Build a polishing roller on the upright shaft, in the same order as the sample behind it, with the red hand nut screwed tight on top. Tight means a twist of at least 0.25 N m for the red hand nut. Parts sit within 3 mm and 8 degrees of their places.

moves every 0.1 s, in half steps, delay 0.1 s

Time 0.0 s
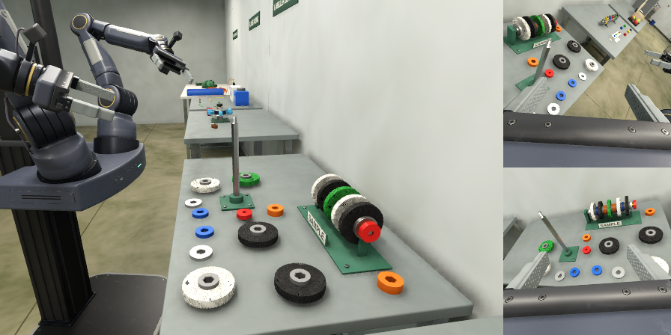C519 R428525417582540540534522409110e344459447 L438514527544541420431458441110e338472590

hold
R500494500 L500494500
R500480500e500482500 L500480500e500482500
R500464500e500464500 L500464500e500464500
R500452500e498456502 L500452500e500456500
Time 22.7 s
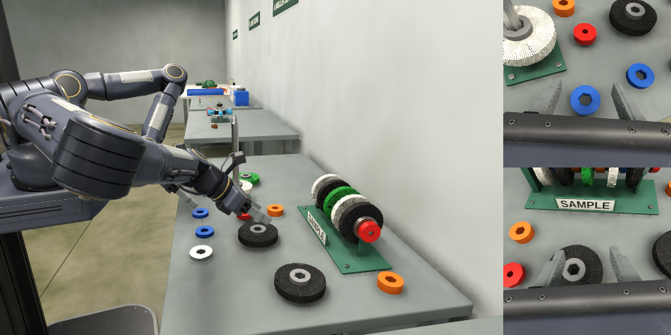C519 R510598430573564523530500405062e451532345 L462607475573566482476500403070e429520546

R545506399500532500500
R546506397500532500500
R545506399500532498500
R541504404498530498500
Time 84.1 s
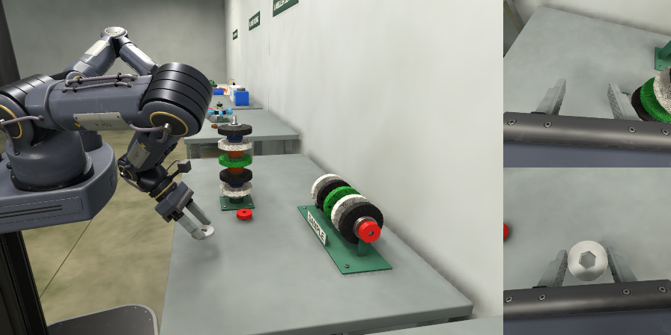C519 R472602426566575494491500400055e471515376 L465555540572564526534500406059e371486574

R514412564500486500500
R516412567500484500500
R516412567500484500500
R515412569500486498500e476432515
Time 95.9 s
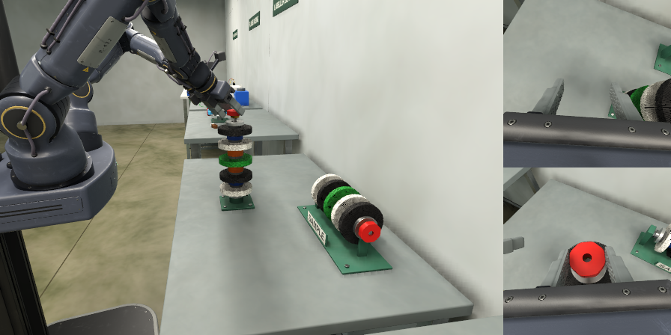C519 R489542498555564553570500428049e453466399 L473550538555580524545496411064e381481569

R498502498500524500500 L537472483482486528500
R501500496500534500500 L537472483482486528500
R501500496500536500500 L536472485482486528500
R501500496500538500500 L536472485482486528500
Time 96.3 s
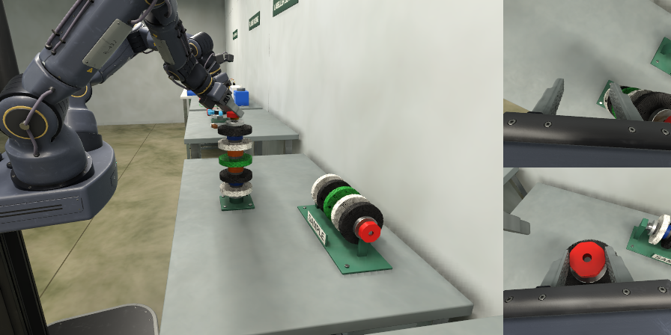C519 R489543498561564546560500420049e454467404 L481545535537591518553495416064e395483564

R501500496500540500500 L539472483484486528500
R501500496500540500500 L538472485484486526500
R499500496500538500500 L536472485485486524500
R499500496500538500500 L528476488487488521500
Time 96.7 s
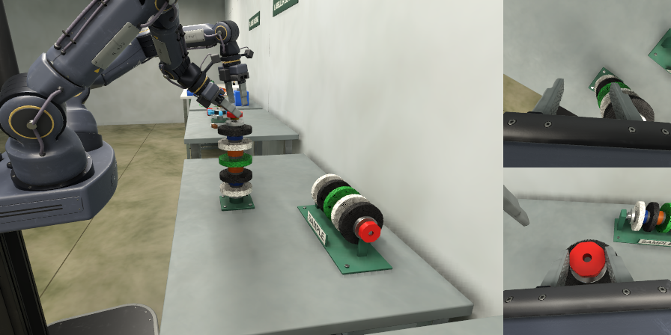C519 R489543498572564526535500406049e455468415 L489539531515599508563497422064e410487555

R499500496500538500500 L519482490490492515500
R499500496500538500500 L509490495495496507500
R499500496500538500500
R499500496500538500500
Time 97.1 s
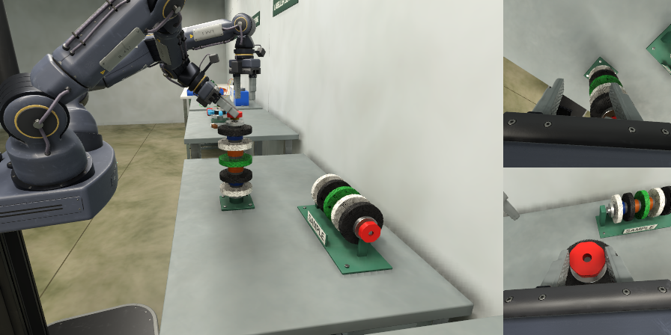C519 R489543497576564502503500400049e454470426 L495535529500600500568500427064e420490547

R499500496500534500500
R498500498500522500500
R498500498
hold
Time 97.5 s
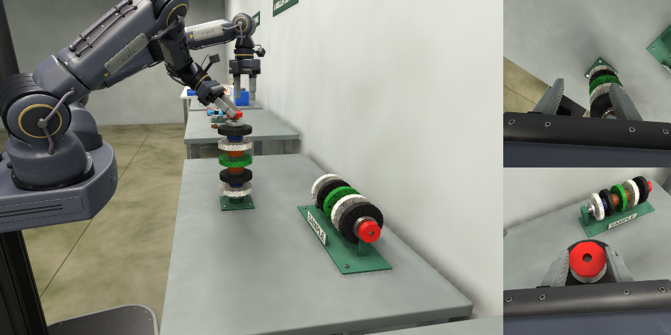C519 R489543497575564484479500402049e453473435 L495535529500600500568500427064e420490547

hold
R498500498500498500518
hold
hold
R498500498500500500500
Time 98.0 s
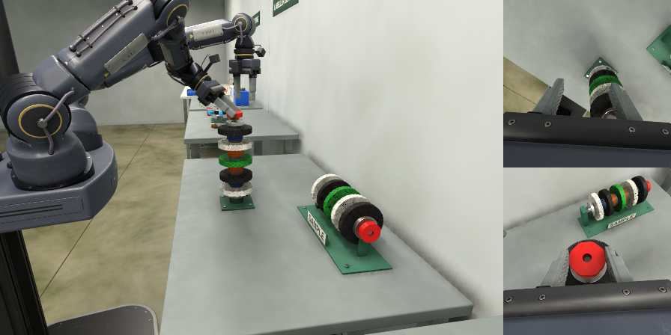C519 R489543497575564484479500402049e453473435 L495535529500600500568500427064e419490547

hold
hold
hold
hold
hold
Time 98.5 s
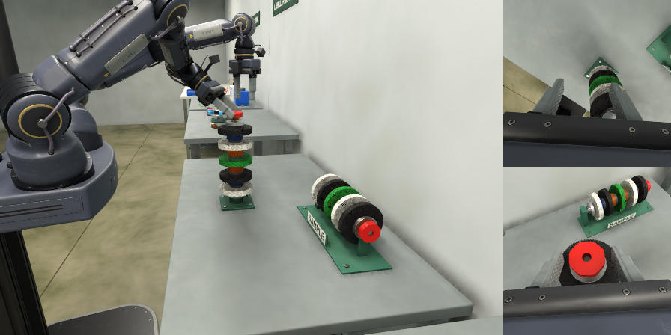C519 R489543497575564484479500402067e453473435 L495535529500600500568500427064e419490547

hold
R494486499 L498498498
R486464498e495490489
R484444484500496500493
R489434460500490500500
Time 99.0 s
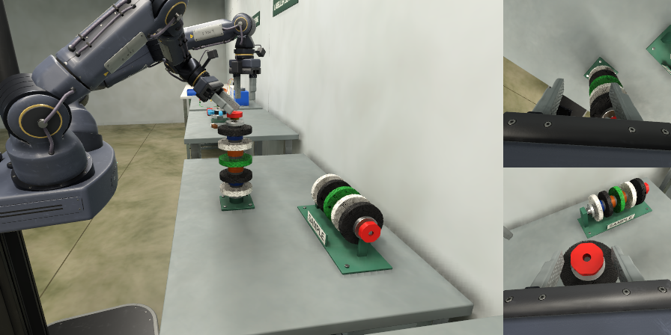C519 R488538496575564484480500402067e452472434 L495535529500600500568500427064e419490547

R500436439500482500500 L496498485
R512450423500474500500 L491498462
R519466414500470500500 L484498437
R524482408500470500500 L481498417
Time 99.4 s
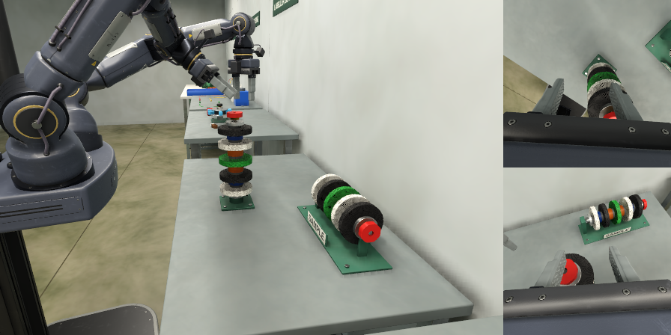C519 R488527485576564494492500400060e448461415 L494535526500600500568500427064e419489546

R528498407500470500500 L478498406e515498480
R530512409500468500500 L476498402
R527526417500468500500 L481500417
R526536421500470500500 L484498437
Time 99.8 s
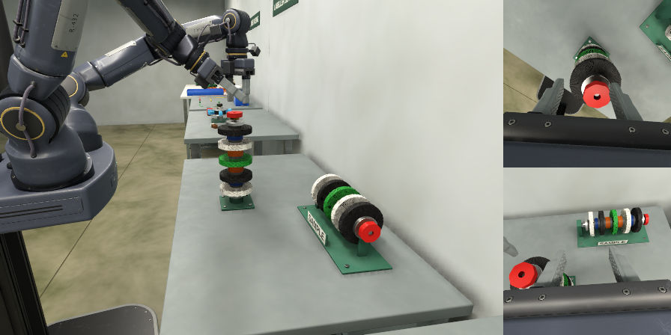C519 R494526465576564512516500401060e436454389 L490535506500600500568500427064e421488543

R523540430500472500500 L487500460
R517534450500480500500e478502467 L494500485
R510522469500486500500e493504479
R504510488 L498498502
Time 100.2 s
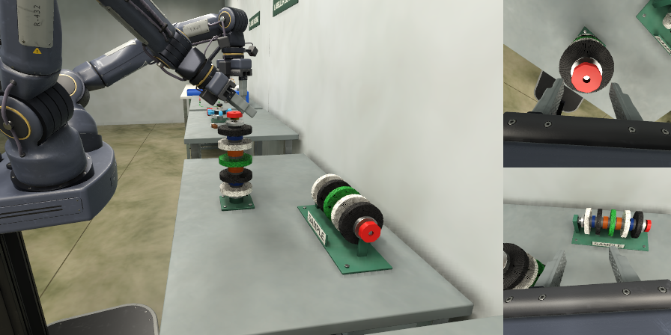C519 R500535450572564527536499407060e426453378 L488535497500600500568500427064e422487540

hold
hold
L498498500
hold
hold
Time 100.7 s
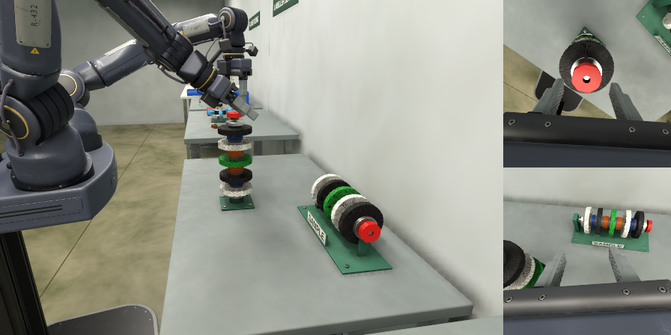C519 R500536449571564528537500407060e426453377 L488535497500600500568500427064e422487540

R496498501
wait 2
R498498502
hold
L498498500500492500500
L498498500500454500500
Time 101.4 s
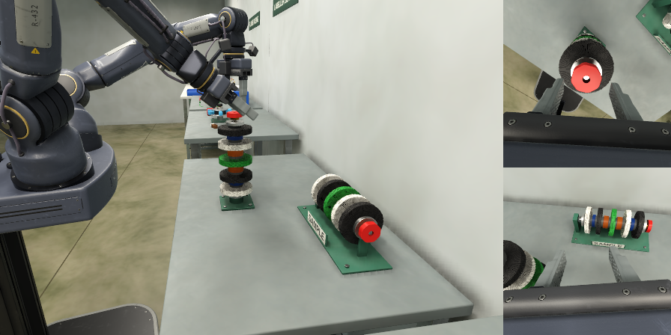C519 R500536449571564528537500407060e426453377 L488535497500600500568500427064e422487540

L498498500500414500500
L498498502500396500500
L496500501500394500500
L496498499500392500500e497490494
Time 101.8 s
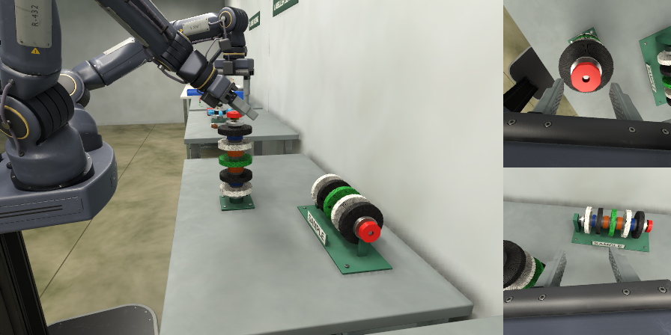C519 R500536449571564528537500407060e426453377 L488535497500600500596500472064e422484538

L498498500500394500500
L498500500500394500500
L498502500500398500500
L496518499500438500500
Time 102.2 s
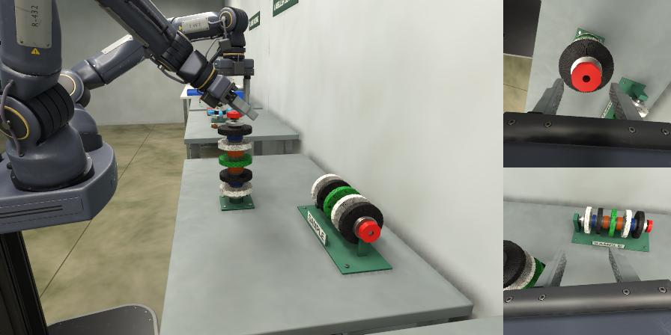C519 R500536449571564528537500407060e426453377 L488535497500600500587500550064e420481537

L496536501500476500500
L498546502
L498542500
L498524500
